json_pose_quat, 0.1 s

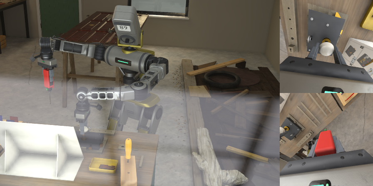R 449 -280 305, 0 0 -100, -5 -100 0, 42. L 512 33 104, 0 0 -100, 90 43 0, 46. Base. Camera 1733 1149 1027, -78 -49 -39, -55 84 3
{"right": {"position": [0.449, -0.280, 0.305], "rotation": [0.001, -1.000, 0.027, 0.001], "gripper": 0.042}, "left": {"position": [0.512, 0.033, 0.104], "rotation": [0.000, -0.536, -0.844, 0.002], "gripper": 0.046}, "base": [0.000, 0.000, 0.000]}

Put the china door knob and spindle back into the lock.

{"right": {"position": [0.448, -0.280, 0.306], "gripper": 0.032}, "left": {"position": [0.512, 0.033, 0.100], "gripper": 0.041}}
